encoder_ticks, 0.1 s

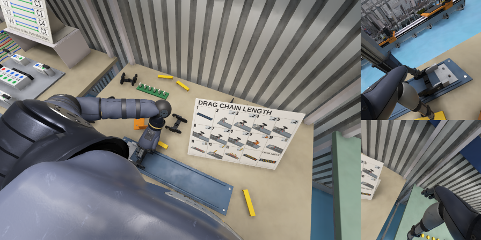R joints 92 98 -81 120 -100 65 -155, 439 -440 423, 0 0 -100, 100 0 0, 96, tips 15 -12 123, 21 106 124, 4 106 125, -13 107 122, -28 104 102. L joints 16 54 -54 107 70 -104 -123, 240 317 80, -4 19 -98, 99 15 -1, 96, tips 15 11 123, 24 -104 125, 6 -106 126, -10 -40 61, -21 -39 55. Torso joints 924. Base. Camera 105 37 760, 43 28 -86, 55 -84 0
3092,3158,1122,3412,912,2788,282,96,15,-12,123,21,106,124,4,106,125,-13,107,122,-28,104,102,2230,2661,1437,3260,2846,866,653,96,15,11,123,24,-104,125,6,-106,126,-10,-40,61,-21,-39,55,924,0,0,2048

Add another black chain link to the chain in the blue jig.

3094,3158,1125,3411,915,2792,281,96,15,-12,123,21,106,124,4,106,125,-13,107,122,-28,104,102,2328,2630,1418,3174,2906,865,567,96,15,12,123,24,-105,125,6,-106,126,-10,-40,63,-21,-39,57,922,0,0,2048
